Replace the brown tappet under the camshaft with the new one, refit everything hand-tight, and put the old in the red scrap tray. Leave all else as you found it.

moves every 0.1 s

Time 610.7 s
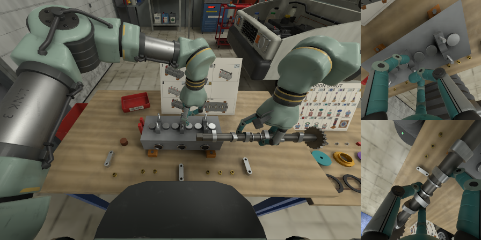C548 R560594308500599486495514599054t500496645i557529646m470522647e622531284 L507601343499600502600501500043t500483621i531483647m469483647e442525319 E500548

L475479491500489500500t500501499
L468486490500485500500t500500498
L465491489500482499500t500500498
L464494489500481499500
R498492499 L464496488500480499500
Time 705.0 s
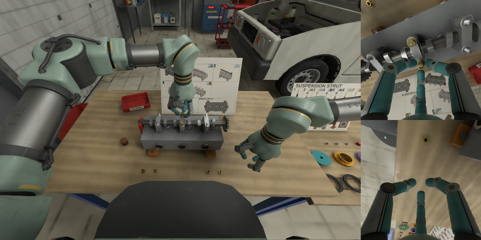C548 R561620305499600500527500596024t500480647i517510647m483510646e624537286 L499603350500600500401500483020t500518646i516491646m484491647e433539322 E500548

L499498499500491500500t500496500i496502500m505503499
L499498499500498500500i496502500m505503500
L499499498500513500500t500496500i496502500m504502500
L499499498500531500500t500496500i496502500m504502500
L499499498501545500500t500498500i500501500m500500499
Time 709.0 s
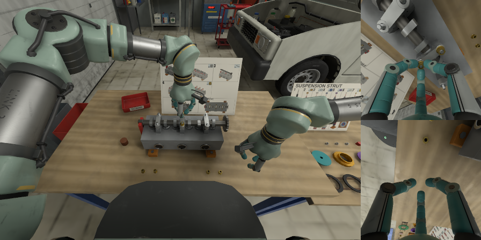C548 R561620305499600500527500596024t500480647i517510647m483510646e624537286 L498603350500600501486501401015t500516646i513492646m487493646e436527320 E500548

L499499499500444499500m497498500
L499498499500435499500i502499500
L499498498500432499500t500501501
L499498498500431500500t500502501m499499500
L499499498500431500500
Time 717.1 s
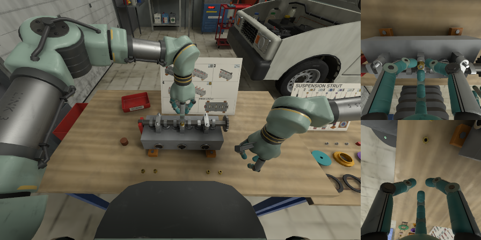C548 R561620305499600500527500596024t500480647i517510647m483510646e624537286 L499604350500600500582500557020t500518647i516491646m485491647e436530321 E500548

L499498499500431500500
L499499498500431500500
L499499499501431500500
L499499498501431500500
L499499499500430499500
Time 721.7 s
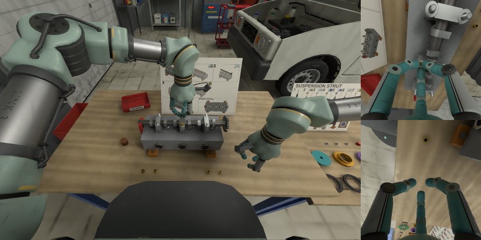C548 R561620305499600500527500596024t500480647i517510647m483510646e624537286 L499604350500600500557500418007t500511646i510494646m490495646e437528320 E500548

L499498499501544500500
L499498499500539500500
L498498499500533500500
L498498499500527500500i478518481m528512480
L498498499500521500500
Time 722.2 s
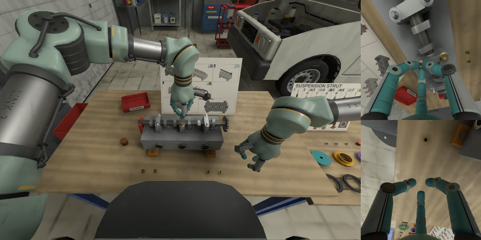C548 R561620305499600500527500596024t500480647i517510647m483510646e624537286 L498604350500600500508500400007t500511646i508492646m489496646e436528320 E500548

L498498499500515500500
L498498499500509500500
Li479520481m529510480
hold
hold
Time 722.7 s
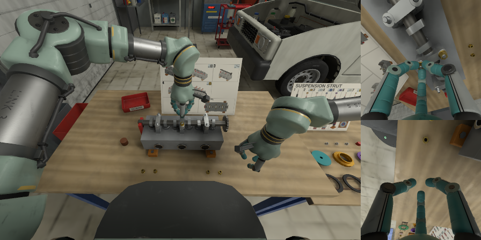C548 R561620305499600500527500596024t500480647i517510647m483510646e624537286 L498604350500600500497500400007t500511646i508492646m488496646e437528320 E500548

Lt499479487i480521481m530509480
R498499499 Lt499484491i484516487m523507486
R492502498500501499500 Lt500494497i494506496m508503496
R483506497500502499500 L498498499500499500500t500501500i500499500m499500500
R469512496500504500500 L498498499500498500500t500502500i502499500m498499500
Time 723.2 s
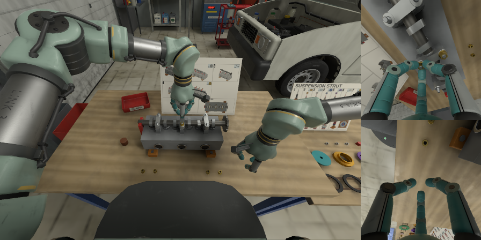C548 R557622305500600500528500596024t500480647i517510647m483510646e622537289 L498604350500600500498500400011t500513647i510491647m487496647e436528320 E500548

R458517495500505500500 L498497499t500503500i503499500m498499500
R451522494500506500500 L498490499t500503499i503499499m497498499
R452525494500505500500 L498482498500498500500t500506500i506498500m496496500
R464524495501504500500 L494476492500491500500t500505500i505499500m497496500
R478520496 L489477485500480500500
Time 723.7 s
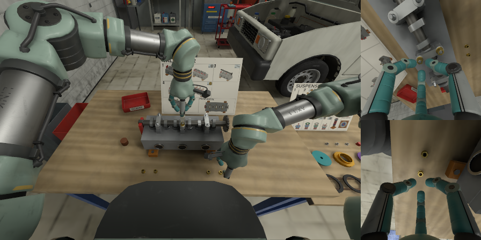C548 R540632303501600500535500594024t500480647i517510647m482510646e605545307 L498599349500600500505500400022t500520647i516490646m483492647e437525318 E500548

R491512497 L482483477500463499500t500501500i502500500m499498500
L477491472500449499500
R499501499 L473499470500439500500m500499500
L472504469500435500500
L472507469500433500500
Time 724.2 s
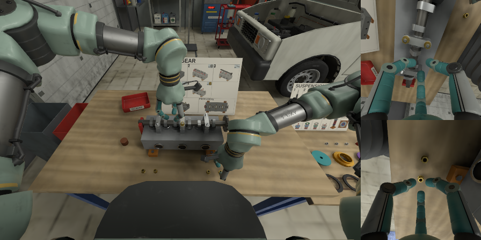C548 R538634303500600501535499594024t500480647i517510647m482510646e602548309 L488597337500600501575500434024t500520647i517490646m483490647e424521316 E500548

L473508469500433500500
L473510470500433500500
L474512470500433500500
L474514470499432500500
L475516471499432499500
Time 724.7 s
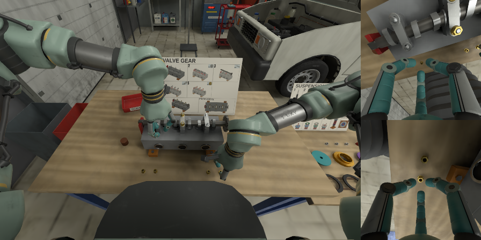C548 R539634303500600500535499594024t500480647i517510647m482510646e602548309 L476602325500600500596500528024t500520647i517490646m483490647e411525313 E500548

L475517472500433500500
L476519472500433500500
L477520473500433500500
L478523474500433500500
L479525475500433500500
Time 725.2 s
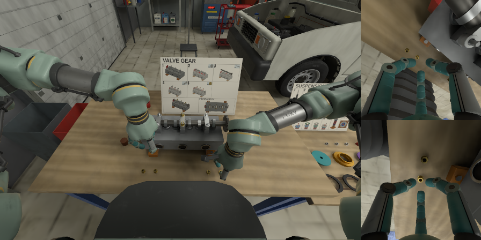C548 R539634303500600501535499594024t500480647i517510647m482510646e603548309 L467611313500600501528499596024t500520647i517490646m483490647e399535311 E500548

L481527477500433500500
L482529479500432500500
L484531481500433500500
L487534484500437500500
L490535487500445500500e489541494
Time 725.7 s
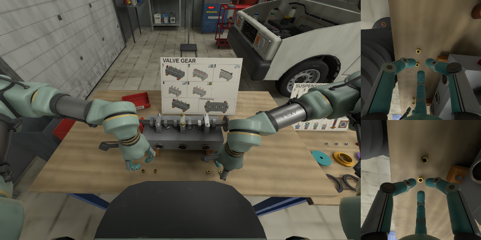C548 R539634303500600501535499594024t500480647i517510647m482510646e603548309 L460625305500600500435500576024t500520647i517490646m483490647e391552308 E500548

L494533492500461500500e494532496
L497527495500477500500
L499516497500490500500
L500507498
L500501499
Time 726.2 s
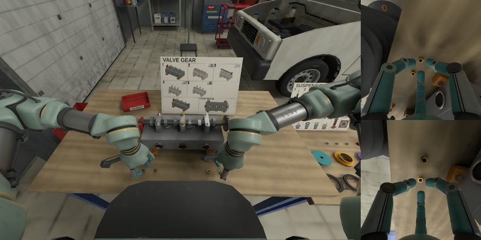C548 R539634303500600500535499594024t500480647i517510647m482510646e603547309 L458633304500600500416500555024t500520647i517490646m483490647e390561307 E500548

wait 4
L501499499
hold
hold
hold
R499506498500498500500 L500506499
R498513498500497500500 L499513499500499500500
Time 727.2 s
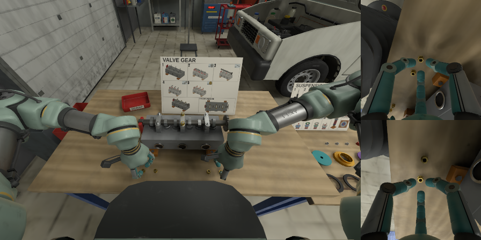C548 R539634303500600501535499594024t500480647i517510647m482510646e602548309 L459634304500600500416500555024t500520647i517490646m483490647e390562307 E500548

R498518498500497500500 L499518499
R499517499 L499517499
R500511499 L499511498
hold
hold
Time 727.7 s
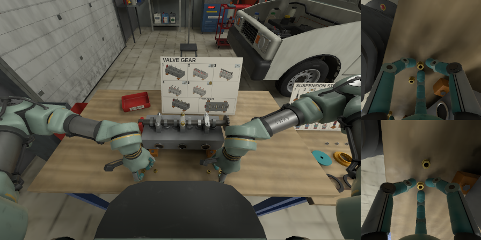C548 R538640303500600500532500595024t500480647i517510647m482510646e601552310 L458640304500600500416500554024t500520647i517490646m483490647e390566307 E500548

R500499498 L500499499
hold
Rt500504500i496498500m503498500 Lt500496500i497502500m504502500
R500499499500499500500t500505500m504498500 Lt500495500i497503500
Rt500505500i496498500m504498500 L500499499500499500500t500495500i497503500m504502500
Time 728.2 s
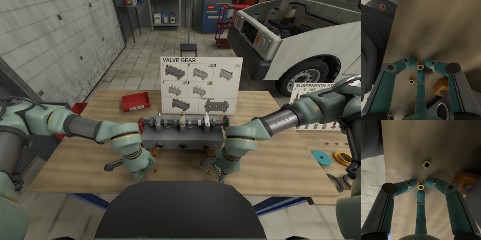C548 R538640303500600500532500595019t500483647i515508647m484509646e601553310 L458640304500600500416500554019t500517647i515491646m485491647e390566307 E500548

Rt500505500i495498500m504497500 Lt500495500i496503500m505503500
Rt500505500i495498500m504497500 L500499499500500500500t500495500i496502500
Rt500505500i495498500m504497500 Lt500495500i496502500m505503500
Rt500501499i499499499m501499499 L500498499t500499499i499500499m501501499
R500498499t500504497i494496496m505497496 L500498499t500496498i495503497m506504497
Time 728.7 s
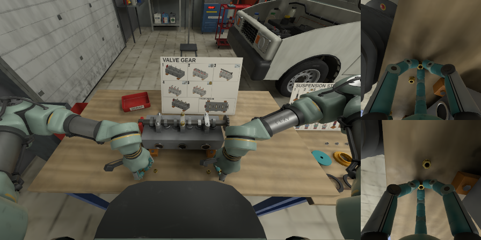C548 R538640303500600500532500595010t500488647i511507647m488507647e601552310 L458640304500600500416500554010t500512647i512493647m489493648e390566307 E500548

R500496499t500508495i490494493m510494494 L500496499t500492495i490506494m511506493
R500489499t500510495i488493493m512493493 L501489499t500490495i488507493m513507492
R500481499 L501481499
R499468501500498500500 L501467500501497500500
R498456506500494500500 L501454503501492500500
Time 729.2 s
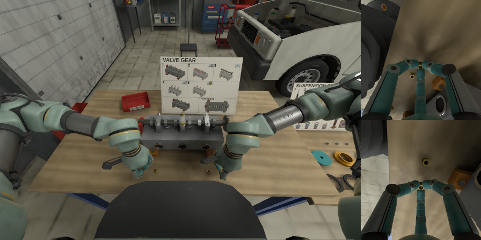C548 R538635303500600500531500595008t500489646i510506646m489506646e602548310 L458635304500600500416500553008t500511646i512494646m490494646e390563307 E500548

R495444516500488500500 L504441510500485500500
R492438526500482500500 L507434519500478500500
R488438538500478500500 L511433531500474500500e509459505
R485441547499476500500 L515438542500471500500
R483448555499476500500 L519447553500471500500
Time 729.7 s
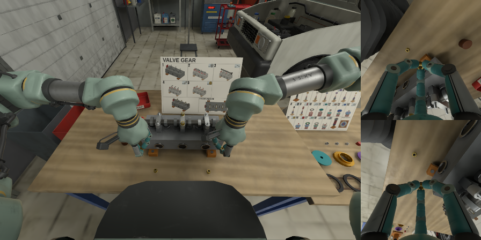C548 R534610316500600500506500600008t500489646i510506646m489506646e600528307 L462608314500600501403500525008t500511646i512494646m490494646e392547309 E500548

R482454559500475500500 L522457560499470500500
R481463562500475500500 L523469564500471500500
R481471562500475500500 L523479565500471500500
R483483555501478500500 L520489558501473500500
R486495544501481500500 L516498548501477500500
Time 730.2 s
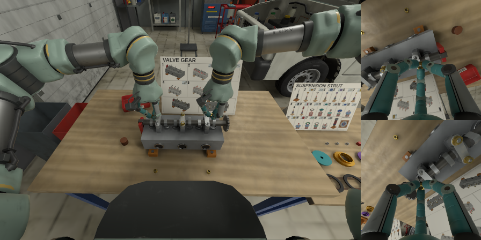C548 R527595339500600499474501596008t500489646i510506646m489506646e587520310 L470596339500600499401499485008t500511646i512494646m490494646e406539315 E500548

R491506527501486500500 L511505531501484500500
R496511514 L506509517501491500500
R499509504
R500504500501499500500 L500503501
hold
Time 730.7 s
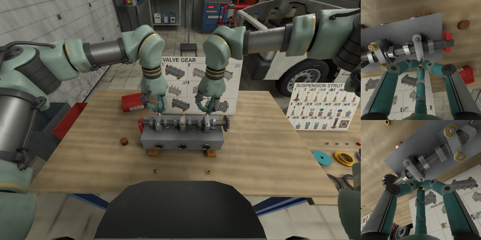C548 R524598349500600500459500591008t500489646i510506646m489506646e582522313 L474598350500600500406499466008t500511646i512494646m490494646e412541317 E500548

hold
L500499499m511507494
R500500499 L500500499
R500504498 L500504498
R499508497 L499508498
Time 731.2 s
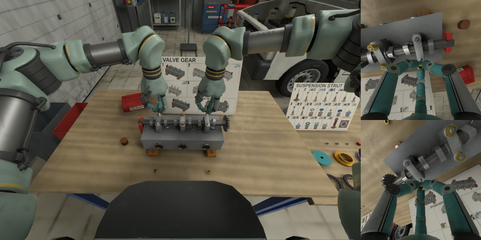C548 R524599349500600500459500591008t500489646i510506646m489506646e582523313 L474599350500600500406500467008t500511646i511494646m490494646e412542318 E500548

R499510497 L499510498
R499509497 L499508499
R500506498500501500500 L500505499501501500500
R500502498500503500500 L500502498501503500500
R500500498500507500500 L500500498500507500500
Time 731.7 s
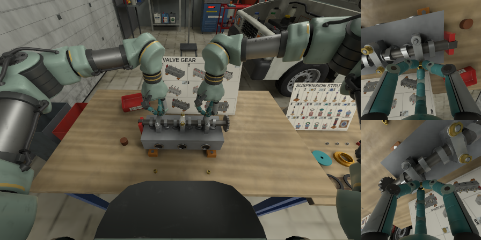C548 R524602349500600500460500592008t500489646i510506646m488506646e582525314 L474602350500600500405500468008t500511646i511494646m490494646e411544317 E500548

R499499498500513500500 L500499498500513500500
R499499498500522500500 L500498498500522500500
R499499498500533500500 L500498498500533500500
R500499498500546500500 L499498498500546500500
R500499498500556500500 L500498498500556500500
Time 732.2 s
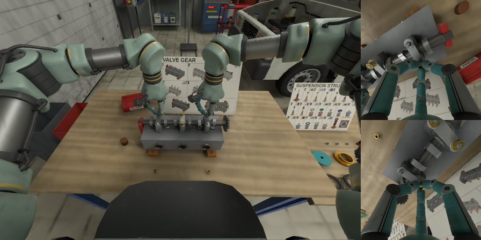C548 R524602349500600500496500600008t500489646i510506646m489507646e583525314 L474602350500600500400500505008t500511646i511493646m489495647e411542317 E500548

R500499498500562500500 L500498498500562500500
R500499498500564500500 L500499498500564500500i490508494m513505492
R500499498500565500500 L499498498500564500500
R500499498500565500500 L499498498500564500500
R500499498500565500500 L499498498500565500500
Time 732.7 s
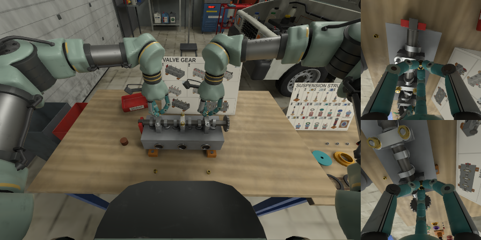C548 R524602349500600500579500562008t500489646i511506646m489507646e583527314 L474602350500600500445500584008t500511646i510493646m489494646e411538316 E500548

R500499497500565500500 L499498498500565500500
R500499497500565500500 L499498498500565500500
R500499497500565500500 L499498498501564500500
R500499497500565500500i487495493m509492494 L499498498501564500500
R500499497500565500500 L499498498501565500500
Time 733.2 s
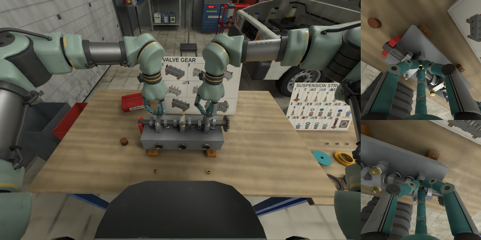C548 R524602349500600500595500469008t500489646i512505646m490507645e584530314 L474602350500600500538499592008t500512646i510494646m489495646e412534316 E500548

R500499497500564500500 L499498498500565501500i491508494m514505493
R500499497499564500500e498504502 L499498498500565501500
R499499497499565500500i486496493m508493495 L499498498500564500500
R499499497499565500500 L499498498500564500500
R499499497500565500500 L499498499500565500500
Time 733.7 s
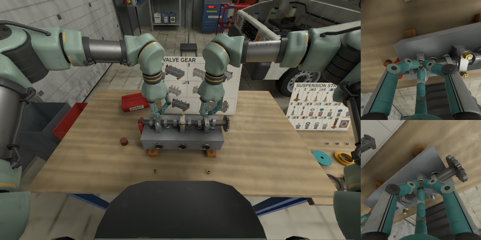C548 R524602349500600500529500404008t500488646i511505646m490506645e585531315 L474602349500600500598500520008t500512646i511495646m490494646e413531315 E500548

R499499497500565500500 L499498499501565500500i490506494m512505494
R499499497500565500500 L499499499501565500500
R499499497499565500500 L499499499501565500500
R499499497499564500500 L499499499500565500500
R498499497499564500500 L499498499500565500500
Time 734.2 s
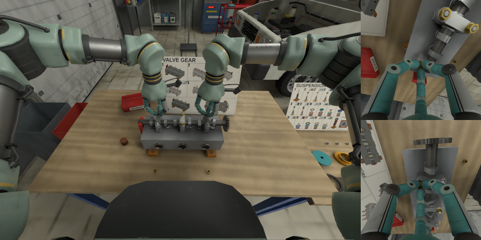C548 R524602349500600500445500417008t500488647i510505646m489505646e586535315 L474602350500600501578500438008t500512646i511494646m490494646e414528315 E500548

R498499497500565500500 L499498499500564500500
R498499498500565500500i489496495 L499499499500564500500
R499499498500565500500 L499499499500565500500
R499499498500561500500 L499499499500561500500
R499499498500543500500 L499498499501543500500
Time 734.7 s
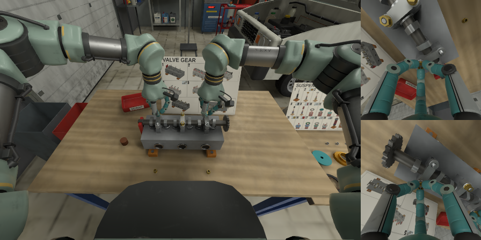C548 R524602349500600500400500508008t500488646i509506646m488505646e586539316 L474603350500600500484500401008t500512646i511494646m490494646e414527315 E500548

R499499498500522500500t500510495i490495494m512494494 L500498499501522500500
hold
hold
hold
R499499498500497500500t500508496i493496496m509496495 L500499498500497500500t500493496i492505496m509504495
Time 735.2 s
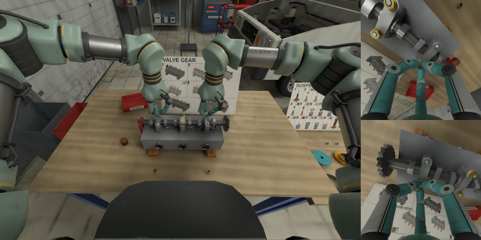C548 R524602349500600500404500527008t500488646i509506646m488506646e586540316 L474602350500600501465501406008t500512646i511494646m490494646e414526315 E500548

R499499498500493500500t500503499i498499499m503498499 L499499498500493500500t500498499i497502499m503501499
R499499498500484500500t500499500i501500500m499500500 L499499499500485500500t500501500i501500500m499500500
R499499498500473500500t500498500i502501500m498501500 L499499499500475500500t500502500i502499500m498499500
R499500499500457500500t500497500i503502500m498502500 L500499499500458500500t500503500i503498500m497499500
R499499499500444500500t500496500i504502500m497503500 L500499498500444500500t500504500i503497500m497498500
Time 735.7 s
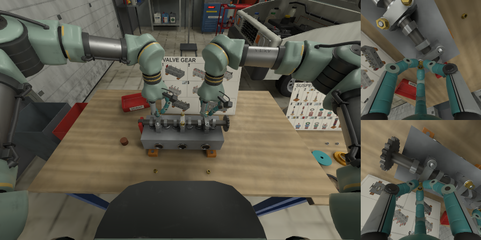C548 R524603349500600500400500506012t500486647i510507646m485506647e586539316 L474603350500600500486500401012t500514647i514494646m488493646e414527315 E500548

R499498500500435500500 L500499499500435500500
R500498499500432500500t500498499m499501500 L500499498500432500500i500499500m498499500
R500499499500431500500m501500500 L499499498500431499500t500501500m498499500
R500499498500431500500t500499500i501501500 L499499498500431499500t500501500i500499500
R500499499500430500500i502500500m501500500 L500499499500431499500
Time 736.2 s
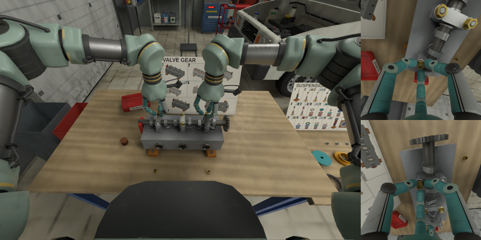C548 R524603349500600500447500415019t500482646i514509646m484508647e585535316 L474603350500600500580500440019t500518647i515491646m485491647e413529315 E500548

R500498498500430500500m500501500 L500499499500431500500i501500500
R500498499500431500500m500501500 L500498499500430500500
R500499498500431500500 L500498499500430500500
R500499499500431500500 L500499498500431500500
R500499499500431500500 L500499498500431500500
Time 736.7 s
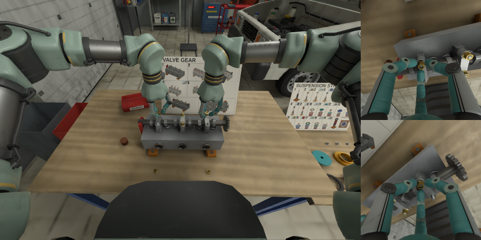C548 R524603349500600500547500412020t500482647i516509646m484509647e585531315 L474602350500600500592500539020t500518647i516491646m484491647e413531316 E500548

R500498499500431500500 L500499499500431500500
R500499499500431500500 L500499499500431500500
R500498499500431501500 L500499499500431500500
R500498499500430501500 L500499498500431500500
R500499498500431500500 L500499498500430500500
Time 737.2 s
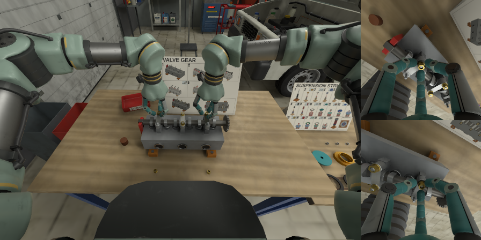C548 R524602349500600500600500496020t500482647i516509646m484509647e584529315 L474602350500600500513500599020t500518647i516491646m484491647e412535316 E500548

R500499498500431500500 L500499498500430500500
R499499499500431500500 L500498499500431500500
R500498499500430500500 L500498499500431500500
R500499499500431500500 L500499499500431500500
R500499498500431500500 L499499499500431500500
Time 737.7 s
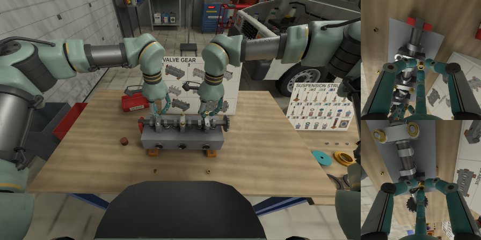C548 R524603349500600500554500584020t500482647i516509646m484509647e583526314 L474602350500600500421500561020t500518647i516491646m484491647e412539317 E500548

R500499499500431500500 L500499499500431500500
R500499499500434500500 L500499499500434500500
R500499499500454500500 L500499498500453500500
R500498498500476500500
R500498498
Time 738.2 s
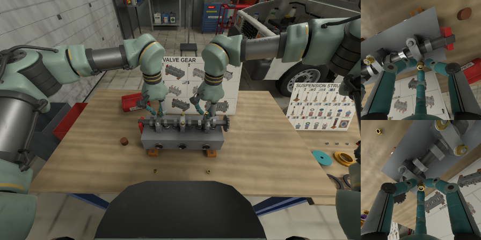C548 R524603349500600500476500597020t500482647i516509646m484509647e582525314 L474603350500600500401500484020t500518647i516491646m484491647e411543317 E500548

hold
R500499499
Rt500504500i497499500m504498500 L500498499t500496500i497501500m504502500
R501498500500505500500t500505500i496498500 L501498500500501500500t500495500i496502500
R501497501500510500500t500505500m505498500 L501497500500504500500t500495500m504503500
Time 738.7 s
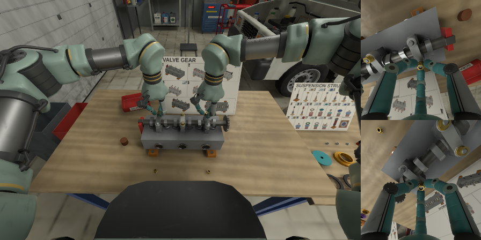C548 R524603349500600500478500597014t500485647i513508646m487508647e582525314 L474602350500600500401500484014t500514647i514492646m487492647e411543318 E500548

R501497501500516501500t500505500i496498500m505497500 L501497499501511500500t500495500i496502500m504503500
R500498500500523501500t500505500i496498500m505497500 L500498499501520500500t500495500i496502500m504503500
R500498499500534500500t500500499i496498500m501499499 L500498499500534500500t500500499i496502500m503501500
R500499499500545500500t500504498i497498498m504497497 L500499499500545500500t500496498i497502498m505502497
R500499499500555500500t500507496i493496495m509494494 L500499499500555500500t500493496i492505495m510505494
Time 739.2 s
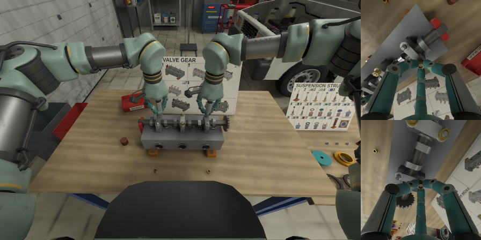C548 R524602350500600500524500597010t500487647i511506647m489507647e583526314 L474602350500600500404500528010t500513647i511493647m489494647e411541317 E500548

R500499499500561500500t500509496i491496494m510493494 L500499499500561500500t500488494i489508492m514507491
R500499499500564500500 L500498498500564500500i488508493
R500498499500564500500t500509496i490496495m511493494 L500498498500565500500t500490495
R500498499500564500500t500510495i489495494m512492493 L500498498500566500500i489508493
R500498498500565499500t500511495m513492493 L500498498500566500500
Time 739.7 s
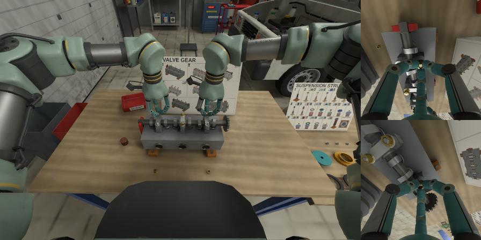C548 R524602349500600500593501537008t500488647i510506646m490506647e584528314 L474602350500600500468500595008t500512646i511493646m490495646e412537317 E500548

R500499499500565499500i489494494 L500498499500566500500
R500499499501565500500e498503502 L500498499501565500500
R500499499501565500500 L500498499501565500500
R500498499500565500500 L500498499501565500500
R500499499500565500500 L500498499500566500500
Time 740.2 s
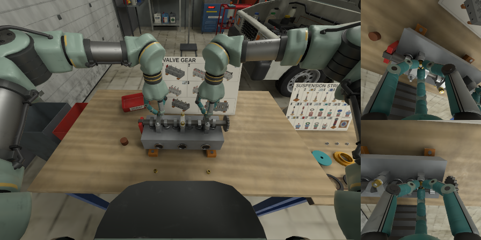C548 R524602350500600500583500444008t500488647i511506646m490507647e584529315 L474602350500600500561500580008t500512646i511494646m490495646e413533316 E500548

R500499499500565500500 L499498499500566500500
R500499499500565500500 L499498499500566500500
R500499498500565500500 L499498499501565500500
R500499498500565500500i488494493m512490492 L500498499501565500500
R500499498500564500500 L500498499501565500500
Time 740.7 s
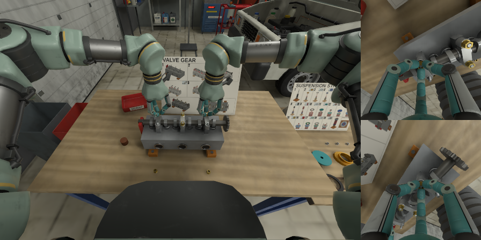C548 R524602350500600500509500400008t500489647i511506646m490507647e585532315 L474602350500600500600500503008t500512646i511494646m489495646e413530316 E500548

R500499498500564500500 L500499499500566500500
R500499499500564500500 L500498499500566501500
R499499499500565500500 L500498499500566501500
R499499499500565500500 L500498499500565500500
R499498499500565500500 L500498499500565500500
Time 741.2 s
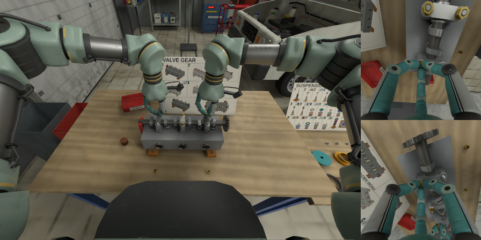C548 R524603350500600500417500444008t500488647i511506646m490506647e586536316 L474603350500600500550500413008t500512646i511494646m489495646e414528315 E500548

R500499499500565500500 L500498499500565500500
R500499499500565500500 L500499499500566500500
R500499499500561500500 L500499499500562500500
R500499499500543500500 L500498499500544500500
L500498499500523500500
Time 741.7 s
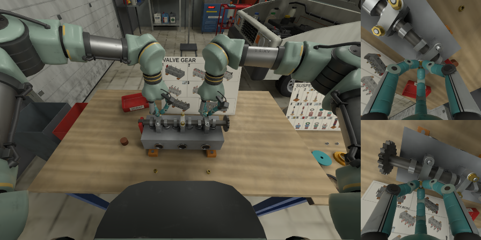C548 R524603350500600500403500524008t500488647i511506646m490506647e586540317 L474603350500600500468500405008t500512646i511494646m490495646e415526315 E500548

R500498499500507500500t500508496i490496495m510492494
Rt500507496i492497496m508493495
hold
Rt500505497i494497497m506495496 Lt500493497i492506495m510504495
R500499499500497500500t500502499i498499499m502498499 L500498499500497500500t500498499i497502499m503502499
R500499499500493500500t500499500i501500500m499500500 L500498499500493500500t500501500i501500500m499500500
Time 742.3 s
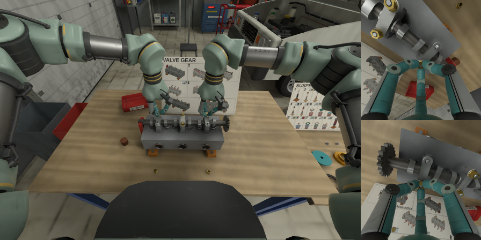C548 R524603349500600500403500526009t500487647i511506646m489506647e586540317 L474603350500600500465500406009t500512647i511494646m489494647e415526315 E500548

R500499499500484500500t500498500i502501500m498501500 L500499499500484500500t500502500i502499500m498499500
R500499499500474500500t500497500i503502500m497502500 L500499499501474500500t500503499i503498499m497498499
R500499498500458500500t500496500i503502500m496502500 L500499499501458500500t500504499i503498499m496498499
R500498498500445500500t500496500i503502500m496502500 L500499498500444500500i502498500m497498500
R499498498500435500500 L500499498500435499500t500502500
